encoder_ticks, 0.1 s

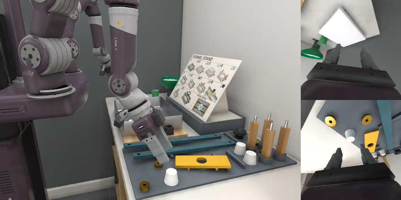R joints 30 19 40 123 -1 -33 0, 358 -356 106, 44 -24 -86, 48 88 0, 56. L joints 45 10 33 129 1 -28 0, 312 446 170, 40 42 -82, -72 69 0, 62. Torso joints 766. Base. Camera 192 -804 406, 26 92 -30, 96 -27 -1
2385,2265,2504,3452,2039,1675,2047,56,2563,2164,2428,3520,2063,1726,2043,62,766,0,0,2048

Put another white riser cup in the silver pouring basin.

2384,2279,2508,3439,2039,1670,2047,56,2562,2164,2428,3520,2064,1726,2043,62,766,0,0,2048
